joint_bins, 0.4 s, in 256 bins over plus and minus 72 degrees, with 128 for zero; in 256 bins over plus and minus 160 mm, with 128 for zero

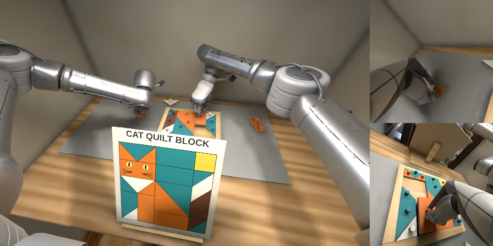R joints 89 16 -78 45 128 -94 -103, 667 22 70, 0 0 -100, -86 52 0, 1, tips 16 37 135, 17 60 136, 7 48 68, -11 46 60. L joints 85 61 -102 110 58 -85 135, 668 321 48, 0 0 -100, -50 -87 0, 9, tips 16 -32 134, 16 -69 135, 7 -47 80, -11 -43 71. Torso joints 639. Base. Camera 137 14 543, 69 11 -71, 16 -99 0

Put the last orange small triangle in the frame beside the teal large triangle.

126 127 128 128 126 129 127 0 128 128 128 128 128 128 128 128 128 128 128 128 126 127 128 127 127 129 128 1 129 124 128 129 133 128 128 128 128 128 128 128 128 128 128 128
